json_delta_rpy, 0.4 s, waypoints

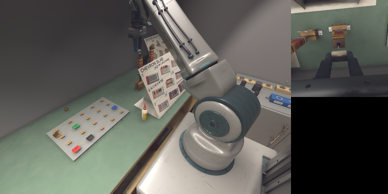R 612 -335 288, 0 -1 -100, 1 100 -1, 30. Base. Camera 82 300 562, 46 -63 -62, -80 -60 1

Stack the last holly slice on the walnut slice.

{"arm": {"position": {"x": -10.4, "y": -0.4, "z": -1.7}, "rotation": {"roll": 0.0, "pitch": 0.0, "yaw": 0.1}, "grip": 0.18}}
